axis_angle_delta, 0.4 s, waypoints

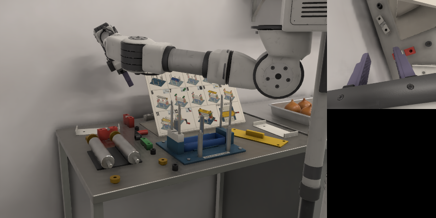R 798 -399 190, -19 -50 -85, -58 75 -31, 43. Base. Camera 266 776 400, 30 -92 -25, -95 -31 0

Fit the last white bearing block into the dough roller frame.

position: -0.4 -1.3 0.7; rotation: -0.06 0.61 0.79 10.7; gripper: 4.9
